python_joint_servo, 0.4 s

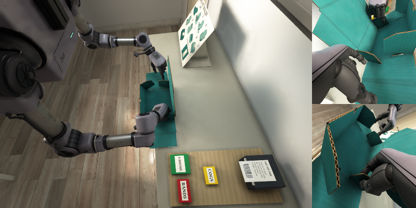R joints -10 6 101 -134 65 79, 406 -101 834, 45 0 -89, 10 99 5, 0, tips 12 42 123, 21 52 125, 5 45 62, -12 43 56, -28 40 51. L joints -10 26 97 -113 57 113, 400 204 845, 16 -13 -98, -57 80 -20, 52, tips 15 -1 124, 25 -92 125, 5 -43 75, -11 -40 66, -27 -38 60. Torso joints 673. Base. Camera 389 -488 1559, -3 55 -83, 100 -6 -8
right.servo_j([-0.171, 0.098, 1.761, -2.333, 1.137, 1.385])
right.gripper.move(0.000)
right.move_thumb(0.012, 0.042, 0.123)
right.move_index(0.021, 0.052, 0.125)
right.move_middle(0.005, 0.045, 0.062)
right.move_ring(-0.012, 0.043, 0.056)
right.move_little(-0.028, 0.040, 0.051)
left.servo_j([-0.180, 0.448, 1.687, -1.964, 0.999, 1.973])
left.gripper.move(0.052)
left.move_thumb(0.015, -0.001, 0.124)
left.move_index(0.025, -0.092, 0.125)
left.move_middle(0.005, -0.043, 0.075)
left.move_ring(-0.011, -0.040, 0.066)
left.move_little(-0.027, -0.038, 0.060)
torso.move(0.673)
base.move(0.000, 0.000, 0.000)

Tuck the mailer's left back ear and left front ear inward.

right.servo_j([-0.173, 0.096, 1.745, -2.337, 1.140, 1.375])
right.move_thumb(0.019, 0.072, 0.107)
right.move_index(0.018, 0.022, 0.106)
right.move_ring(-0.012, 0.042, 0.056)
right.move_little(-0.027, 0.039, 0.051)
left.servo_j([-0.282, 0.371, 1.789, -2.081, 0.884, 2.060])
left.move_thumb(0.015, 0.000, 0.124)
left.move_ring(-0.011, -0.041, 0.066)
left.move_little(-0.027, -0.038, 0.059)
